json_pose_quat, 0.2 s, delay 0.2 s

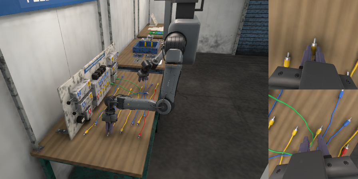R 323 -235 113, 29 -37 -89, -79 -62 0, 26. L 418 403 32, 0 37 -93, 100 0 0, 14. Base. Camera 37 1250 871, 20 -85 -49, -97 -22 -2
{"right": {"position": [0.323, -0.235, 0.113], "rotation": [0.105, 0.874, -0.423, 0.215], "gripper": 0.026}, "left": {"position": [0.418, 0.403, 0.032], "rotation": [0.134, -0.696, -0.693, -0.135], "gripper": 0.014}, "base": [0.000, 0.000, 0.000]}

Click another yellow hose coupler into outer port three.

{"right": {"position": [0.351, -0.159, 0.109], "rotation": [0.115, 0.831, -0.508, 0.194]}, "left": {"position": [0.412, 0.463, 0.051], "rotation": [0.136, -0.701, -0.687, -0.138], "gripper": 0.000}}
